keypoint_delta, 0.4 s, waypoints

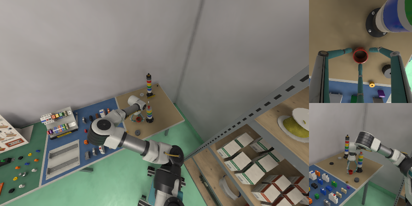R -158 923 489, 0 100 0, 7 0 -100, 64, tips 0 -38 199, 33 19 199, -33 19 199. Base. Head -74 53. Camera 948, 0 80 60, 100 0 0

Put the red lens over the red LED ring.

R501501500499499483498499516t500510500i491495500m509496500 B500500500
